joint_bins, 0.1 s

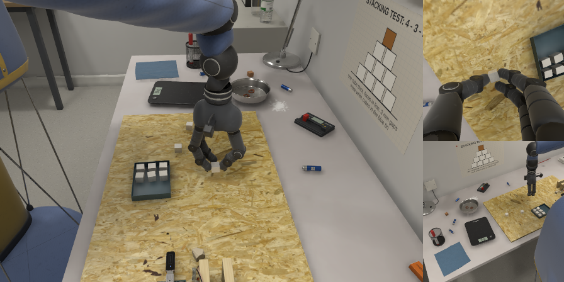R joints 102 18 -115 97 -68 8 -5, 768 -13 80, 0 0 -100, -99 12 0, 11, tips 0 -18 176, 15 18 178, -15 13 177. Torso joints 635. Base. Camera 888 -632 613, -17 78 -60, 98 21 0

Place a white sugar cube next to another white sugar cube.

127 125 131 133 127 125 137 0 128 128 128 128 128 128 128 128 128 128 128 128 128
